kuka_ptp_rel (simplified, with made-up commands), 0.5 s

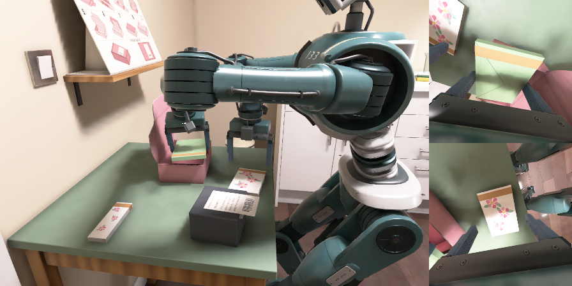R joints 87 7 -96 118 84 -86 27, 270 35 862, 0 -1 -100, -99 11 0, 104. L joints 98 30 -104 100 100 -61 -7, 456 35 889, 3 -30 -95, 97 26 -5, 99. Torso joints 338. Base. Camera 186 785 1217, 23 -90 -37, -97 -24 -2

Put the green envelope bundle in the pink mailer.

R: PTP_REL {A1 -0.03, A2 -0.02, A3 -0.04, A4 -0.03, A5 -0.05, A6 0.02, A7 0.00}
L: PTP_REL {A1 -2.50, A2 -7.83, A3 1.38, A4 -8.52, A5 0.19, A6 0.82, A7 -6.97}
L: GRIP(93.3)
